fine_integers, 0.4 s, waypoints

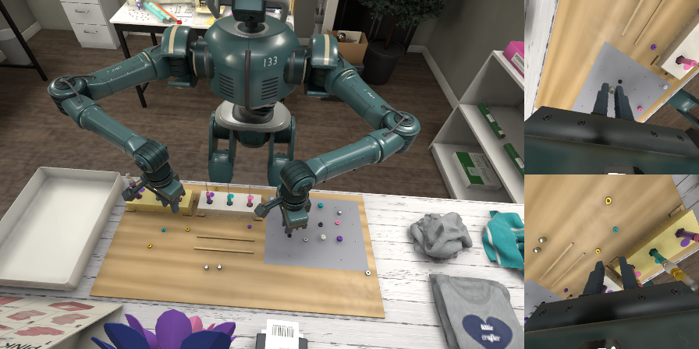R 429 -198 921, 0 0 -100, -49 -87 0, 28. L 482 140 944, 1 0 -100, -95 -30 -1, 12. Base. Camera 886 74 1647, -64 -2 -77, -6 100 3
42869,-19817,92135,30373,-8017,-79,2762,48208,13956,94430,-25325,18560,-121,1238,0,0,0

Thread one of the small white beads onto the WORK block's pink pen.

45357,-23422,85371,30370,-8023,-21,2762,40243,6873,97859,-29642,10636,-57,876,8,-7,0
